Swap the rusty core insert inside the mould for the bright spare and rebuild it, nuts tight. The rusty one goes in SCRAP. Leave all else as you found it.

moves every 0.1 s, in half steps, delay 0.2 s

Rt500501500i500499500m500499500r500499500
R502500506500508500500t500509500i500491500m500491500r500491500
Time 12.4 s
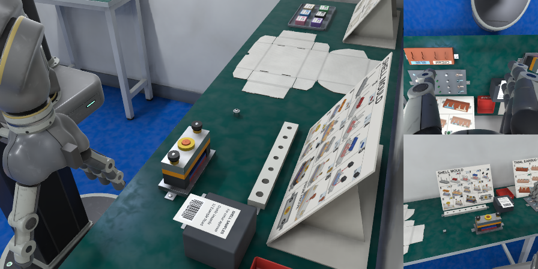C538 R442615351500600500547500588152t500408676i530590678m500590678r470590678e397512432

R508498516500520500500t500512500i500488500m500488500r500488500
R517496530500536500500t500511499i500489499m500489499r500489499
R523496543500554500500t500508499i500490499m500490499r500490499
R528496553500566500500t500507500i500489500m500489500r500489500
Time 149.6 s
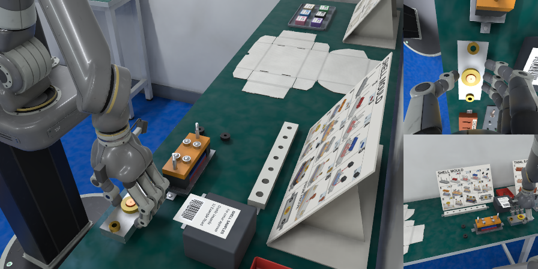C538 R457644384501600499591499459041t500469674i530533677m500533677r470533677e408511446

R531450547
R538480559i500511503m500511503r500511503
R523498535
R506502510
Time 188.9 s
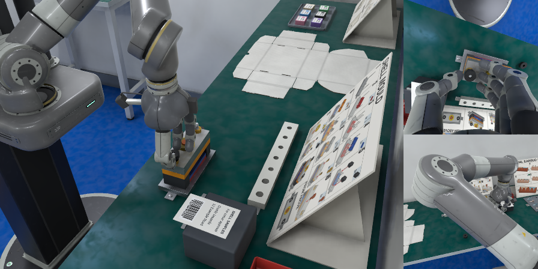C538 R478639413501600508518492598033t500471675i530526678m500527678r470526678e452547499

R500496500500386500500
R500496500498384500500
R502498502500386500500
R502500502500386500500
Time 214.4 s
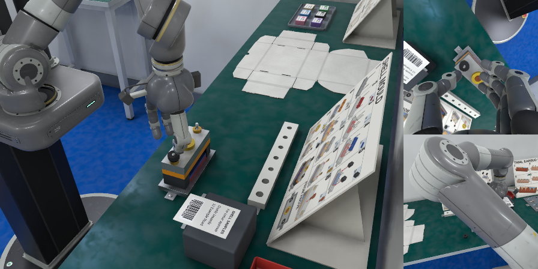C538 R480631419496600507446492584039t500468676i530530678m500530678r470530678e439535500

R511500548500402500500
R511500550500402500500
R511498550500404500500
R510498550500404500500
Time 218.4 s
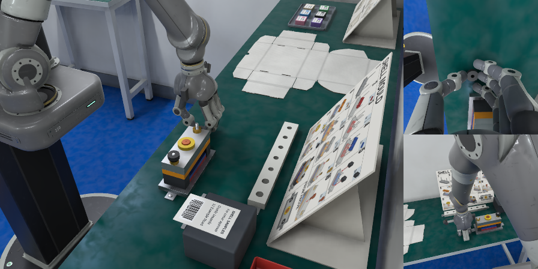C538 R492658466504600498591495459023t500480674i530515676m500526679r470518676e420517482

R502400498500458500500i500502501m500496499
R500414492498424502500t500500501
R500442484498412502500t500501500m500496499
R501468478500414502500t500502499
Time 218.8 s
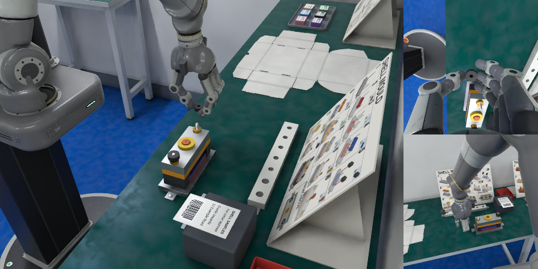C538 R491637466506600499598494480024t500477675i530519677m500524678r470521677e406510471

R501486474500418502500t500503499
R501494472500420500500t500502499
R499498472500420500500t500501500m500497500
R499500470500420500500e510502500
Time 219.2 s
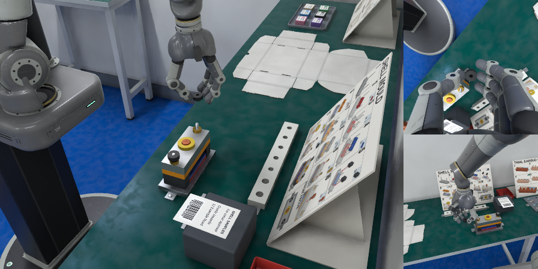C538 R491631461505600502590495544024t500476675i530519678m500523678r470521677e405510467

R499502470500420500500
R501502470498420500500
R501500468498420500500i500501500r500501500
R499500470500418500500
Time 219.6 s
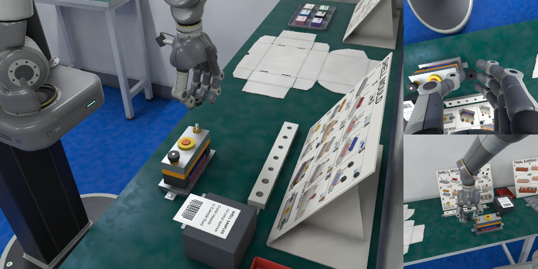C538 R491631455503600505554495584024t500476676i530519678m500523679r470521677e406510466

R499502470500414500500m500498499
R499502468500414500500t500501500
R501502468500414500500
R501502470500414500500
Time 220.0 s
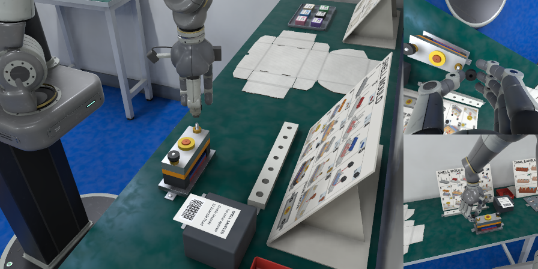C538 R491631447499600505485495599024t500476676i530520678m500523679r470522677e410511464

R499502478500434500500
R500504488498464500500e508502504
R500504496498482500500e506502508
R500504500500488500500
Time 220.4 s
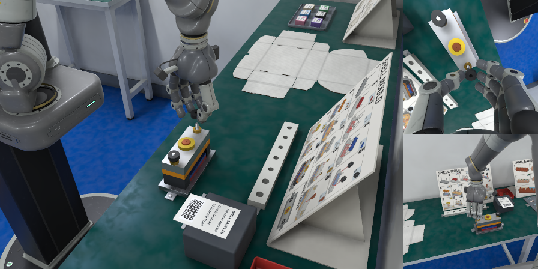C538 R491631442497600504436495577025t500475676i530520678m500523678r470522677e412511463

R500504498500488500500
R500504498500488500500e502500486
R500504500500488500500e499498474
R500504496500488500500e497500470
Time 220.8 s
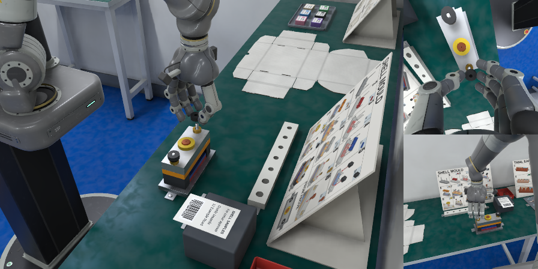C538 R491633441496600503428495569025t500475676i530520678m500523678r470522677e413511462

R500504498500488500500e497500470
R500502500500490500500
hold
hold
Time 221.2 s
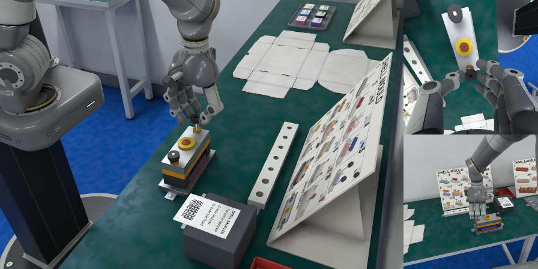C538 R491633441496600503422495562025t500475676i530520678m500523678r470522677e413511457

hold
R500510498
R502518498
R502520498
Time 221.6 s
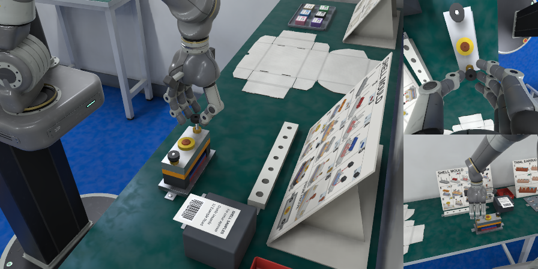C538 R491634441496600503421495562025t500475676i530520678m500523678r470522677e413511457

R500518500
R498510500
hold
Rm500499500
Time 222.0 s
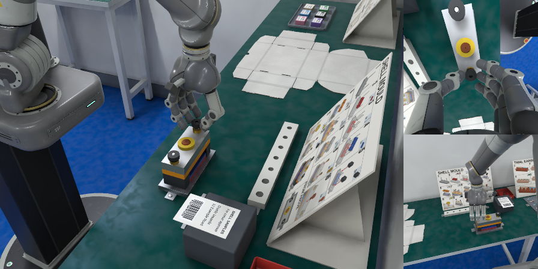C538 R491638441496600503421495562024t500475676i530520678m500523678r470522677e415512456

hold
R500500500500508500500
R500500500500544500500
R500502500500584500500t500502499
R500500500502600500500t500507498i500497500m500495499r500497500
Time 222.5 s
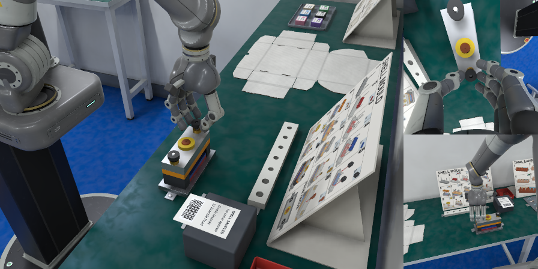C538 R491638441496600503426495567025t500475676i530520678m500523678r470522677e415512457

R498500500502602500500t500514495i500494498m500492498r500494499
R498500500500600500500t500520492i500491497m500489496r500491497
R498500502500598500500t500517494i500494498r500494498
R498500504500596500500t500514495m500489497
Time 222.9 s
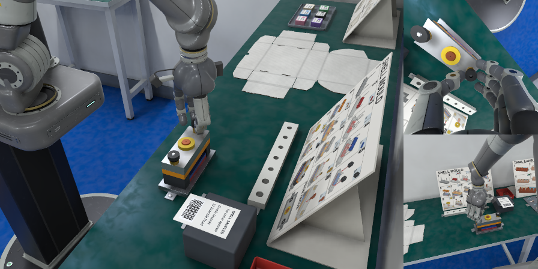C538 R491638440500600506492494600022t500478675i530516677m500523679r470518677e414512458

R500498506500592500500t500510497i500501501m500490498r500501501
R500498506500592500500t500508497i500503501m500492498r500503501
R500500504500592500500t500506498i500504501m500493498r500504501
R502500504500588498500t500504498i500504501m500494498r500504501
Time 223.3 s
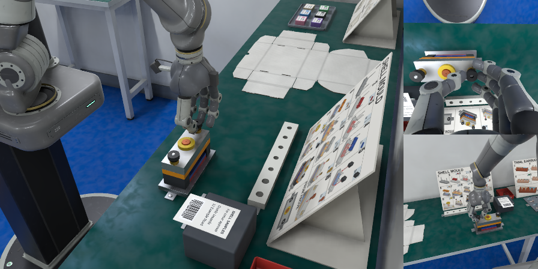C538 R491638440503600505561494579022t500478675i530512676m500524679r470515676e411511459

R502500504500588498500t500503499i500503501m500495499r500503501
R502500502500588500500t500504499m500494499
R502500502500588500500t500508497i500499500m500493498r500499500
R502500502500588500500t500510497
